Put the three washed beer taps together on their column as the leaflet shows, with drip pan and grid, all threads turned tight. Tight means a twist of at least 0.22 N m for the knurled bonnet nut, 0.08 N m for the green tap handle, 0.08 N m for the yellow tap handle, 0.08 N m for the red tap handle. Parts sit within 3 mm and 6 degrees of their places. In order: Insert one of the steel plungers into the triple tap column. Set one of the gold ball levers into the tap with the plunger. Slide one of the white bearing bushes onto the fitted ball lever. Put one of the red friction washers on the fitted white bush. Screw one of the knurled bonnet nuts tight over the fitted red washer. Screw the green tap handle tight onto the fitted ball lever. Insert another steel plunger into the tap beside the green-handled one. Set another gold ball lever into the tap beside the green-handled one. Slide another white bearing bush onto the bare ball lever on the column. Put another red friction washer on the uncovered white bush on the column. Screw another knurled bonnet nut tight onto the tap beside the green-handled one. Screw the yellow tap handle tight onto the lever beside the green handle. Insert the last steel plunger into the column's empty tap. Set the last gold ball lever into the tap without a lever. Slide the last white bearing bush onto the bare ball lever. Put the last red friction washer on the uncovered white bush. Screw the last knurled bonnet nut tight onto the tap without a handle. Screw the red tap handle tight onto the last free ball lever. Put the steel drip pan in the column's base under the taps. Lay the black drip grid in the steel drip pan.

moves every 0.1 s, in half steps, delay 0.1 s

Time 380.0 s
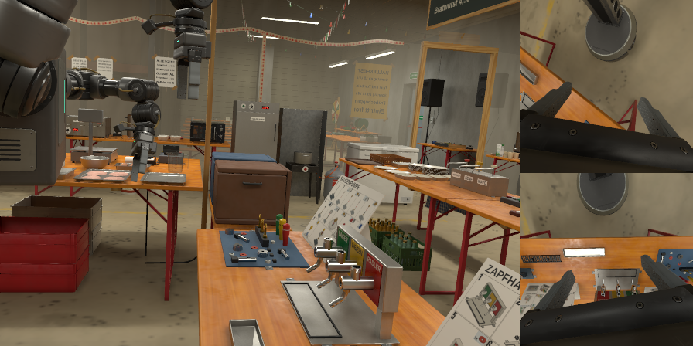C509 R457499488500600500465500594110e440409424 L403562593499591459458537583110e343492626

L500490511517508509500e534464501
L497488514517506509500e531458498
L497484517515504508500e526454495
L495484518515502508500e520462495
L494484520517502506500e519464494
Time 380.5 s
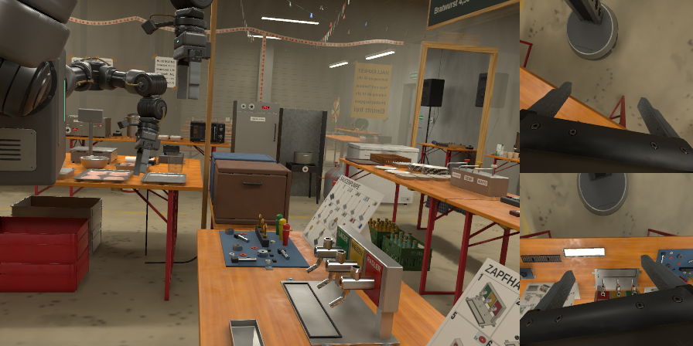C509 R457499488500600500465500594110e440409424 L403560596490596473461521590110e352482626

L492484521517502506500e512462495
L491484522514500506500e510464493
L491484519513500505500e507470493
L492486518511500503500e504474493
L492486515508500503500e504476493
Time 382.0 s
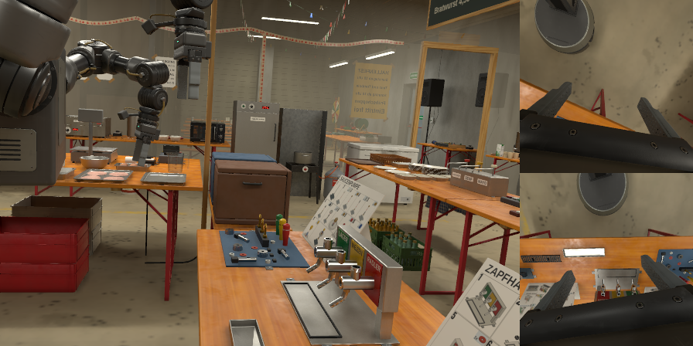C509 R457499488500600500465500594110e440409423 L400553605482598492460500592110e355469624

B531501531
R510504507 L505504506 B543502542
B553502551
R505502509 B560503556
B564504562
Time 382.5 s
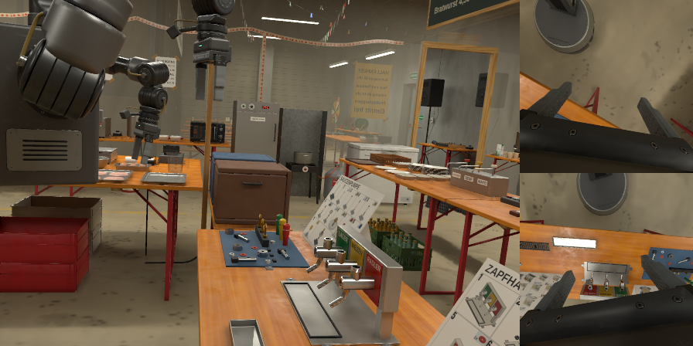C509 R469499505500600500454500589110e460409440 L398553615483598490450500586110e352469629

B566504564
B566504562
R499500501 B562503558
B554503551
B545502542
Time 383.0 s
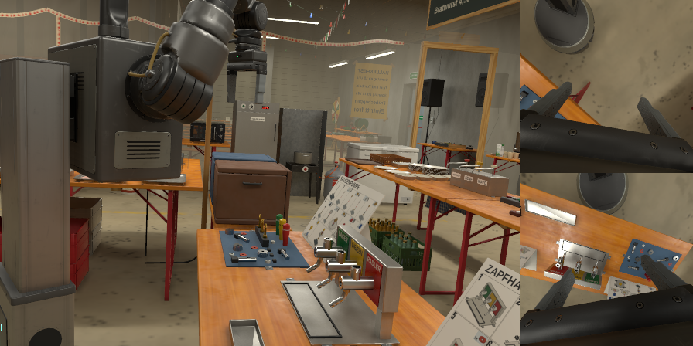C509 R487499544500600500435500576110e493409478 L394553635486598487432500573110e346469637

B535501533
B522501520
L497496494
R497498491 L500496494 B501500495
B499500484
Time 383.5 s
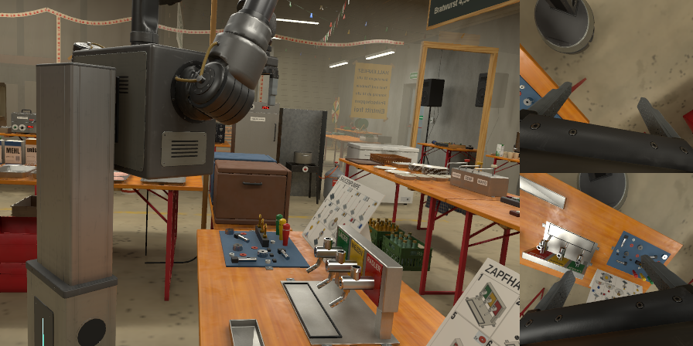C509 R493500564500600499428500569110e505409497 L391553644487598485425500566110e343469641

R500498494 B500500473
R506502500 L504500502 B500500463
R507502502 L507502504 B500500452
B500500443
B500500435
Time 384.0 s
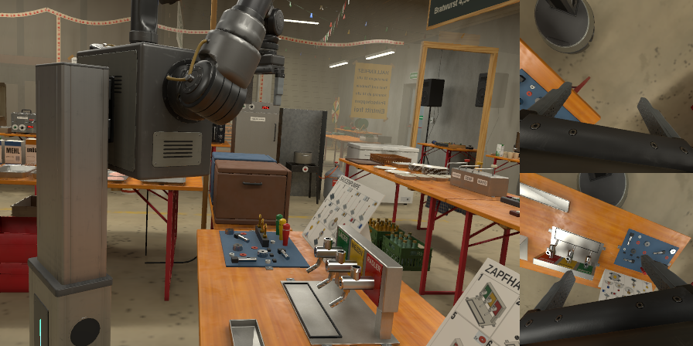C509 R499499554500600500436500577110e505409488 L406553645486598487432500573110e358469648

L500496494 B500500429
B500500424
R501500499 B500500419
L503500500 B500500417
B500500415
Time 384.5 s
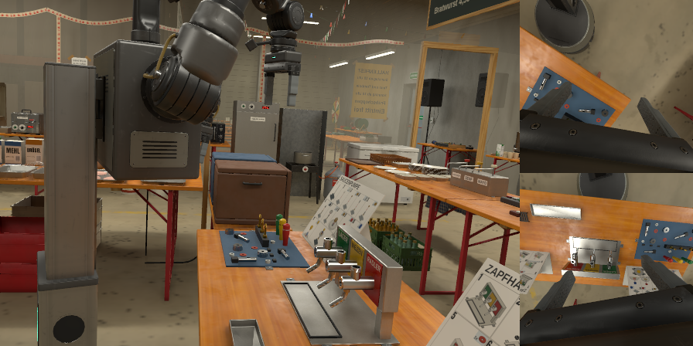C509 R509499531500600500457500591110e498409466 L444553643483598491453500588110e398468659

B500500416
B500500418
B500500423
L499500501 B500500428
B500500434
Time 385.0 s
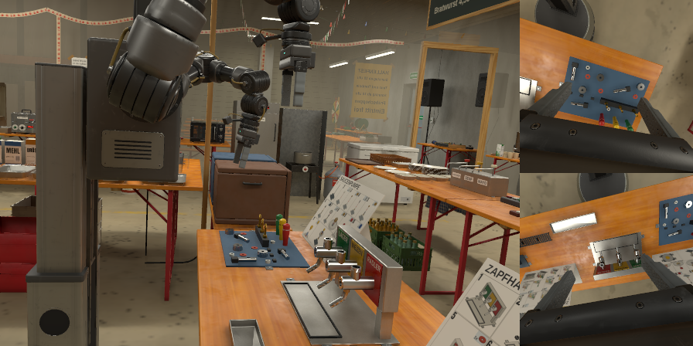C509 R514499503500600500486500599110e484409443 L484553629481598496481500598110e445468657

R499500501 B500500442
B500500449
L497500500 B500500459
B500500471
L497500503 B500500481
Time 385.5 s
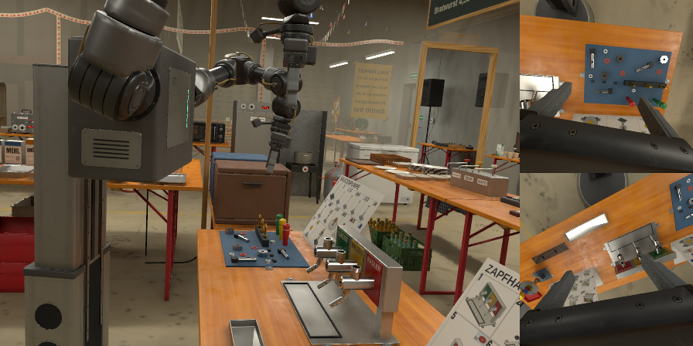C509 R512499483500600500506500600110e471409431 L508553613481598500501500600110e476468649

R498500504
L498500504
R500500503
hold
hold
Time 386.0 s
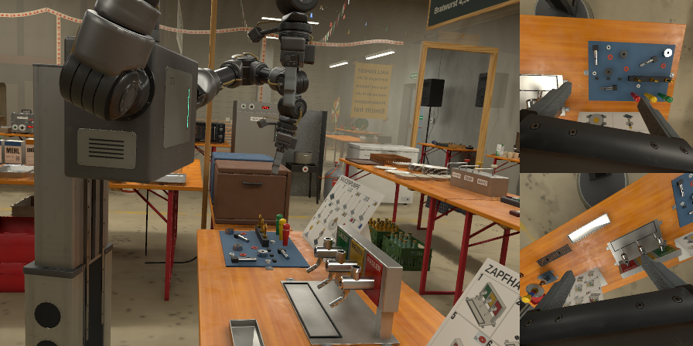C509 R512499481500600500509500600110e468409430 L512553611481598501504500600110e480469647

hold
R501508480500510500500e511506479 L497514506
R503518456500522500500e521514453 L495532515500500500460
R507534420500540500500e533530418 L491560525500498500460
R509546390500556500500e533540395 L490580534500498500460
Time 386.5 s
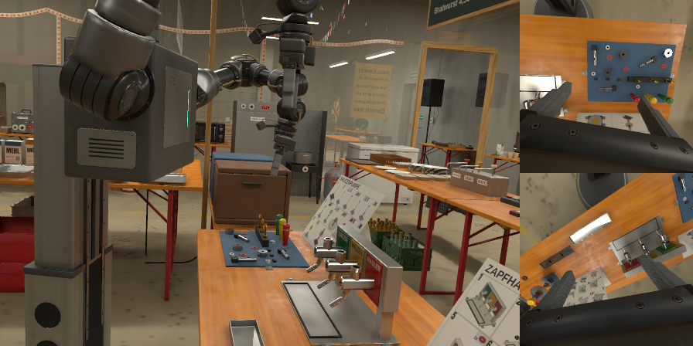C509 R512501477500600500517500599110e471411425 L511556612481598501504500600110e480471648

R510556370500564500500e531552381 L487592536500498500460
R512558363500568500500e520554380 L487590536501498499460e485564519
R510560362500570500500e513564379 L488572531501500499471e485560516
R509558363499570501500e506574380 L491546522
R509560360499572501500e496580384 L497524511
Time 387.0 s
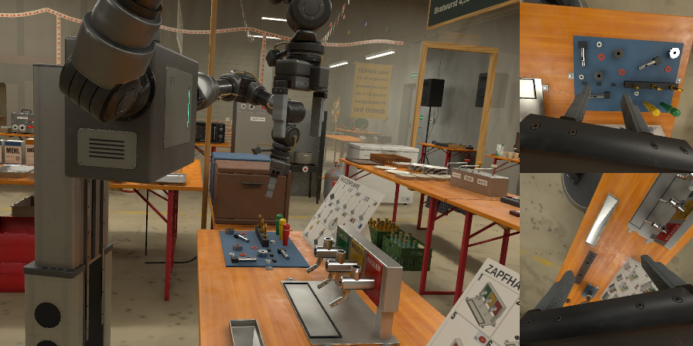C509 R515515445500600501567499575110e477424395 L508577621480598501503500600043e477485652

R512558360497570500500
R510556365499568499500
R509554374499564499500
R507540405499548499500 L499500501
R505526441497530500500
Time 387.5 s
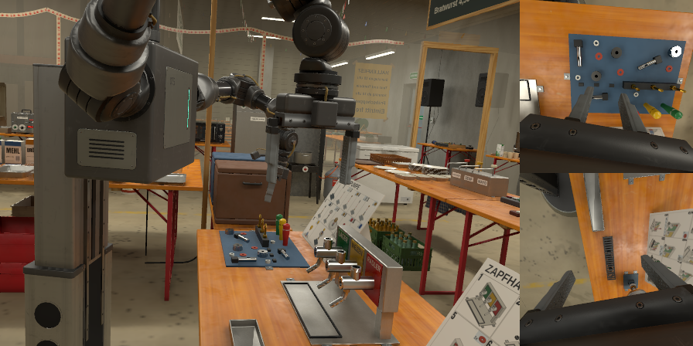C509 R517530410500600501598500522110e472443369 L508580622481598501503500600042e476486652

R504512472499516501500
hold
hold
R500500500499500499500
hold
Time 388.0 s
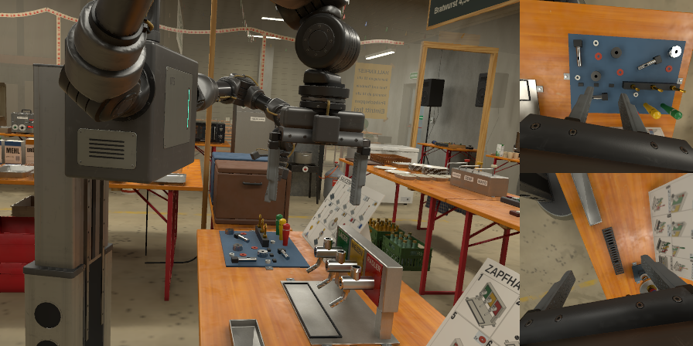C509 R518533402499600501600501508110e471447365 L508580622481598501503500600042e476486652

hold
R500498500 L501504501500514500500
L506508503499534499500
L510514505499562496500e512510495
Re500494503 L511520506499586496500e514510495
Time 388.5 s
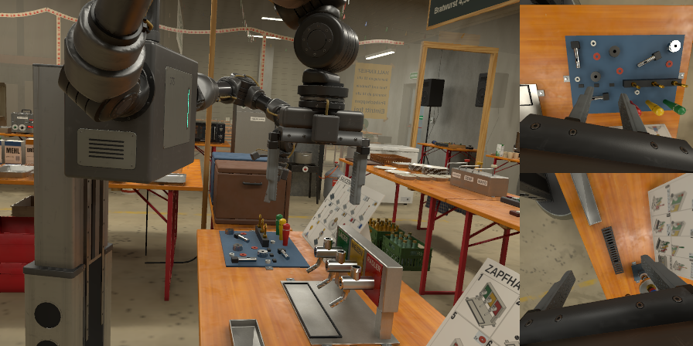C509 R518533402500600500600500508110e471447365 L508581623481598503514500599042e477486652

L514524506499602496500e513508496
L515526505497610497500e506514500
L515528505497610497500
L517526503494610497500
L517526503494612497500e480524511
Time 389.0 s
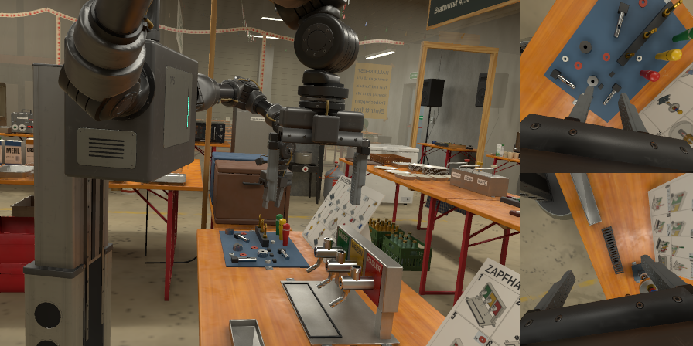C509 R518533402500600500600500508110e471446366 L512587624492599513585500552042e480490651

L515526502496610498500e474528513
L514526503494612500500
L515526502496612501500
L514526500496612501500
L513526499496612501500
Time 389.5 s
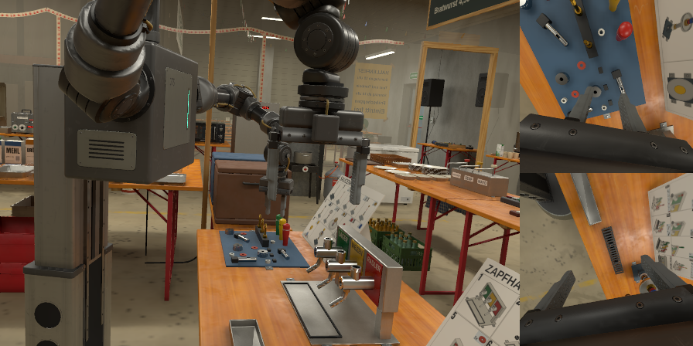C509 R518533402500600500600500508110e470446366 L516594625504599509590500456042e474496654

L513524502497612503500
L511524500498612504500
Re501500499 L511526500498612504500e506514497
L511526500498612504500
L511526500500612506500
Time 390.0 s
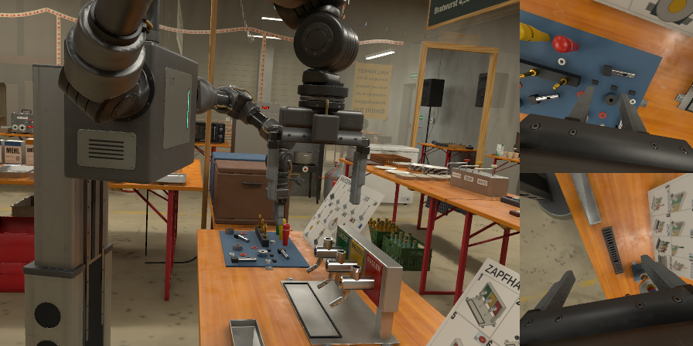C509 R518533402500600500600500508110e470446366 L519601625506600501511500401042e474498654

L513526502501612504500
L511526503503610503500
L510526505503608503500
L508528503503598503500
L508532503503580503500
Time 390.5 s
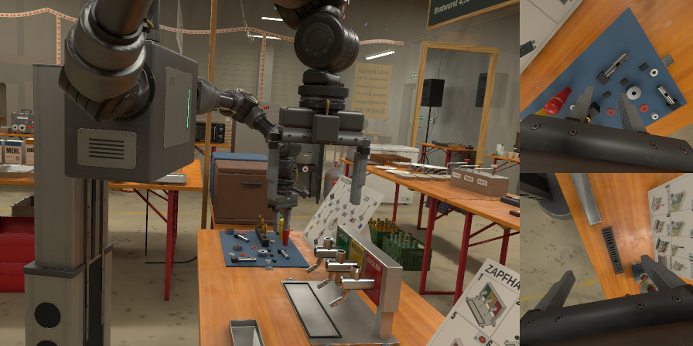C509 R518533402500600500600500508110e471446366 L522608625501600499423500437042e480501651

L504528502503550500500
L503522500501526499500
L500512500
hold
hold
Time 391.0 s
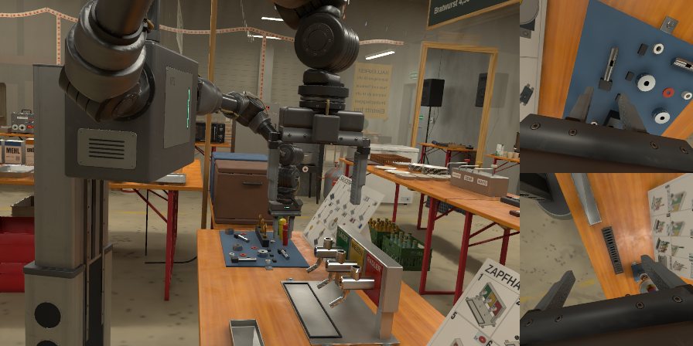C509 R518533402500600500600500508110e471446366 L524615626500600500404500473042e485503649

hold
L500508503500502500500
L500522503500504500500
L500538503500506500500
L501550501
L501550501500502500500
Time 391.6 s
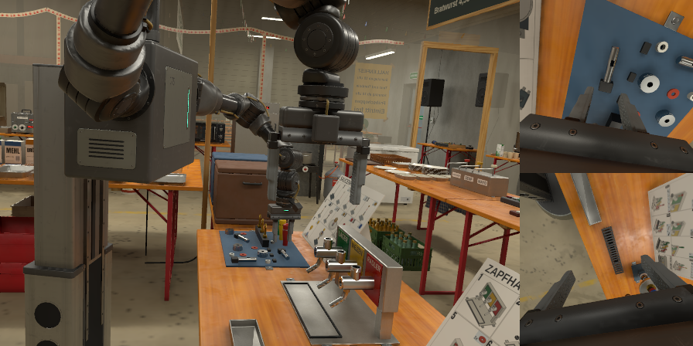C509 R518533402500600500600500508110e471446366 L524619626500600500403500476042e486505648

L501542501
L500526500
L500514500
hold
hold
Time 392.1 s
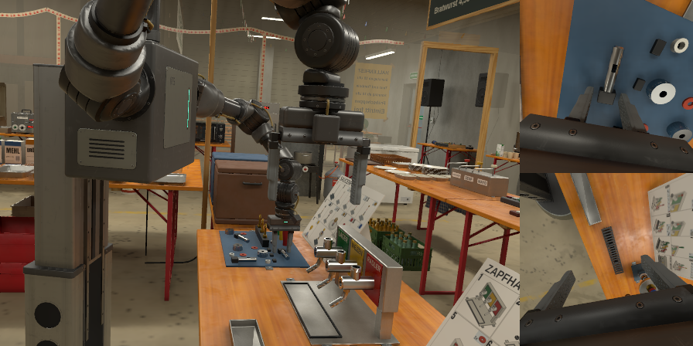C509 R518533402500600500600500508110e471446366 L524628627500600500403500476042e489510645

hold
L500500500500500500492
hold
hold
L500500500500500500492
hold
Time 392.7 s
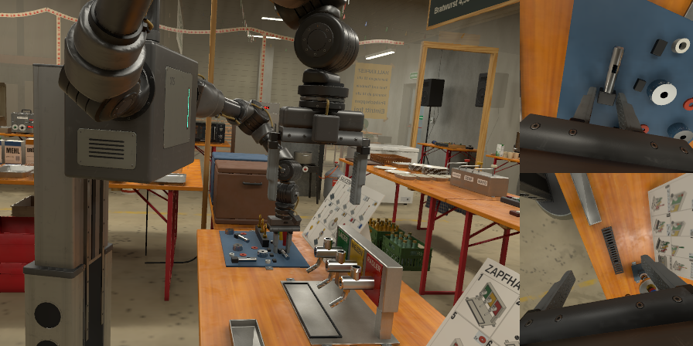C509 R518533402500600500600500508110e471446366 L524628627500600500403500476034e489511645

L500500500500500500492
hold
hold
hold
L499500501500500500492
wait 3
L500488497
L499476493500498500500
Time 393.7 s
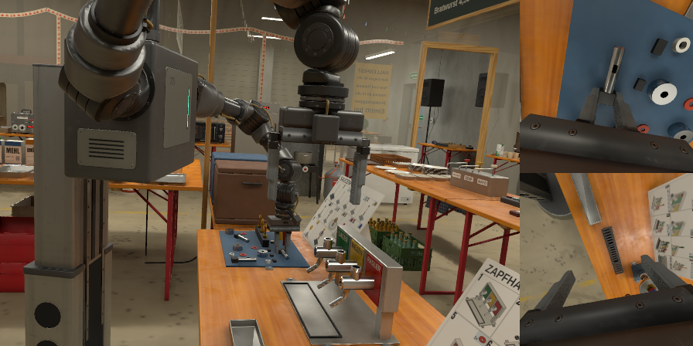C509 R518533402500600500600500508110e471446366 L524628627500600500403500476025e489511645

L501462472500486500500
L498452445500472500500
L499448411500454500500
L498452384500440500500
L499452367500434500500e558496462
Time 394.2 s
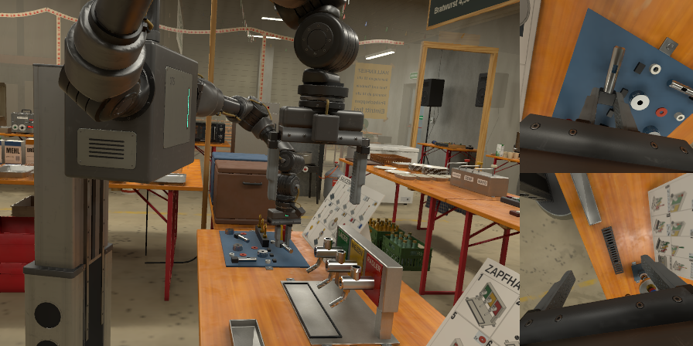C509 R518533402500600500600500508110e471446366 L523619616500600500409500458025e489507645

L498452365499432501500e570492451
L499448367499428501500
L497444368499428501500
L496442370500430500500
L496444370501430501500
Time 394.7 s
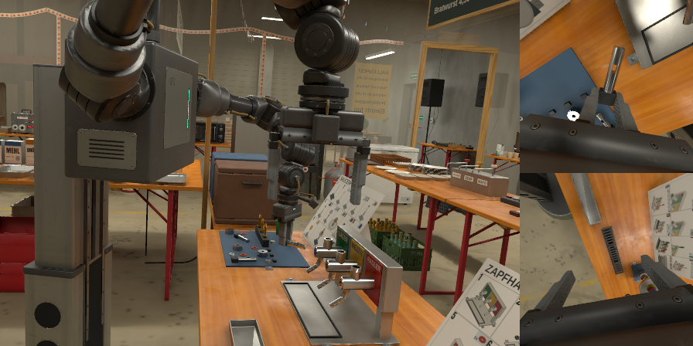C509 R518533402500600500600500508110e470446366 L523605582500600500450500413025e507506632

L497450371501430501500e584480391
L499458375500432500500e579462382
L499478400500446500500e559470396
L498500428500462500500e538490423
L496524463499480501500
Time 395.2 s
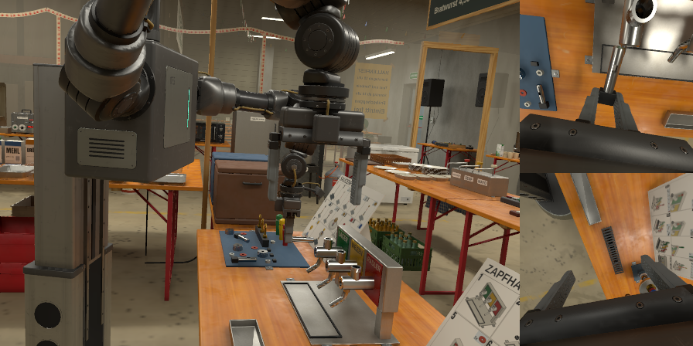C509 R518533402500600500600500508110e471446366 L523594550500600501505501400025e527499605

L498538489
L500534500499498499500
L501524501
hold
L499502499500500500500
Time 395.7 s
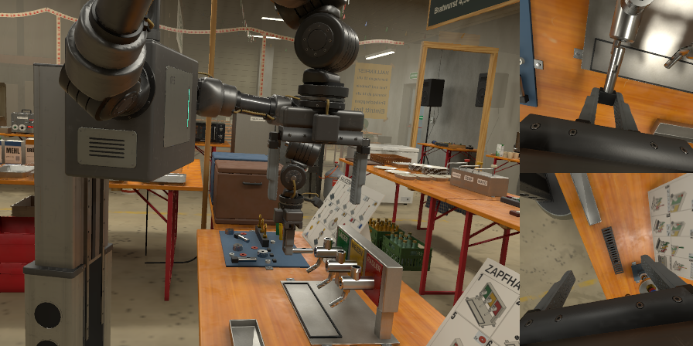C509 R518533402500600500600500508110e471446365 L522601546500600500515500401025e529505599

hold
hold
L503498503
L506498503500500503500
L510498502
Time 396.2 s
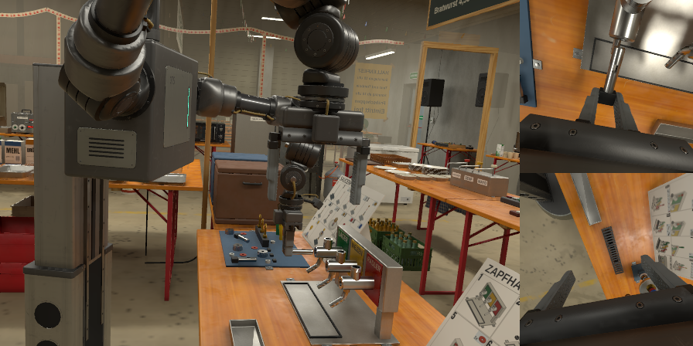C509 R518533402500600500600500508110e471446365 L522602546500600500515500401025e529505599

L511498500
L510498502
L507498502
L504498502
hold
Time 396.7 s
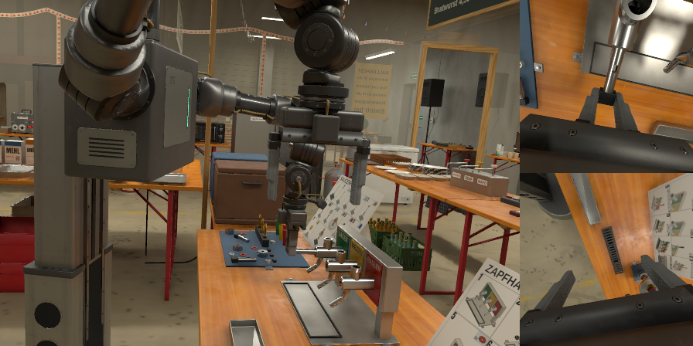C509 R518533402500600500600500508110e471446365 L525601546499600500515500401025e528505600

hold
hold
L510500502
L523500504
L539498507
L551498507
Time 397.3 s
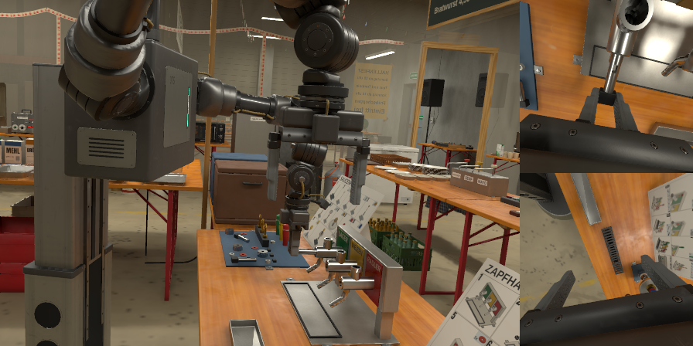C509 R518533402500600500600500508110e471446365 L527602546499600500515500401025e528505600

L554498508
L548498507
L535498505
L520498504
L507496502
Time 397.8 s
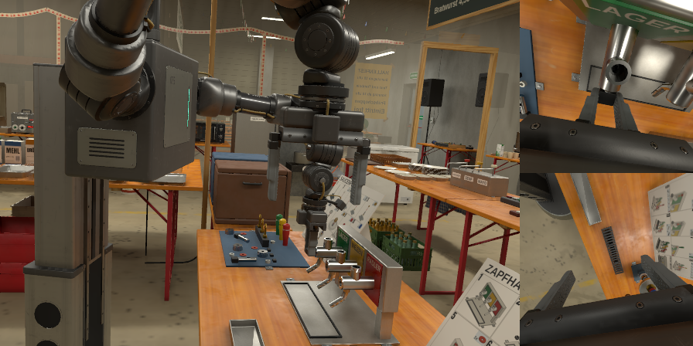C509 R518533402500600500600500508110e471446365 L539602548498600500515500401025e528504600

L504498502500500500513
hold
hold
hold
hold
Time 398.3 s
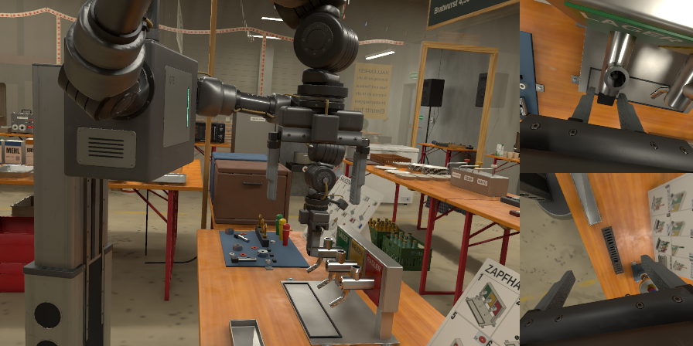C509 R518533402500600500600500508110e471446365 L540601548498600500515500401038e528503600

hold
hold
hold
R500500500 L500490500
L500478500500498500500
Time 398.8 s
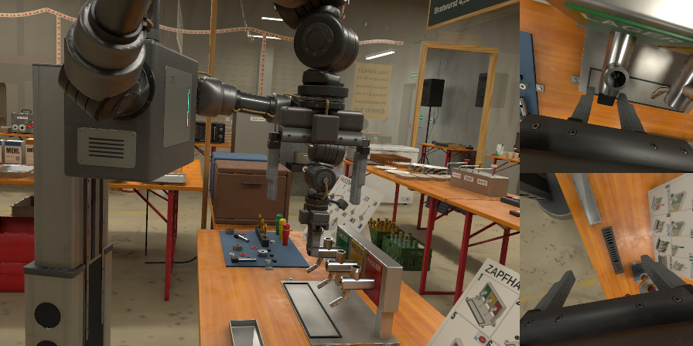C509 R518533402500600500600500508110e471446365 L540601548498600500515500401038e528503600

L498454504500486500500
Re499500501 L495440513500470500492e492456521
L486444538500446500500
L476462569501424499496
L470486599500412500500
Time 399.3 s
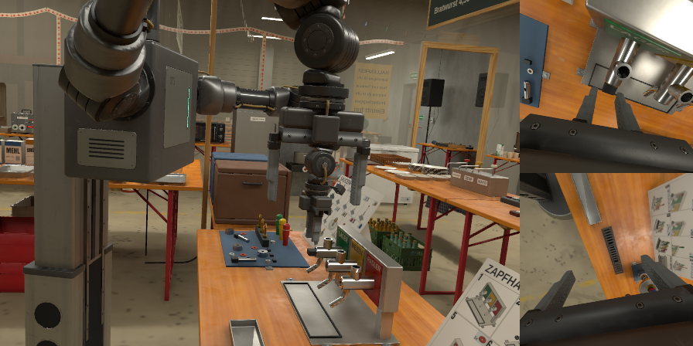C509 R518533402500600500600500508110e470446366 L539590552499600500535500407030e527496605

L463506619500406500500
L460518627500404500500
L459518629500402500500e407510603
L457518627500404500500e399502597
L457518627501404501500
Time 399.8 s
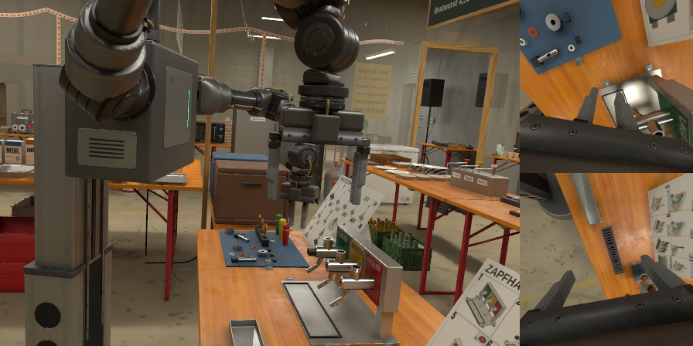C509 R518533402500600500600500508110e470446366 L530591581500600499593500464029e507498632

L459518629501404501500
L460516627503404500500
L459516629503402500500
L459514629500404500500
L459510629500404500500
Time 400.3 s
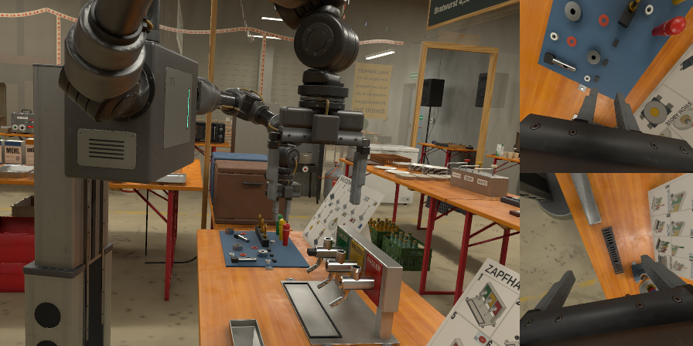C509 R518533402500600500600500508110e470446366 L519595615500600500587500549029e479499651

L459508626503406500500
L465512609503418500500
L473518588500434500500
L484518556500458500500
L492516527500480500500
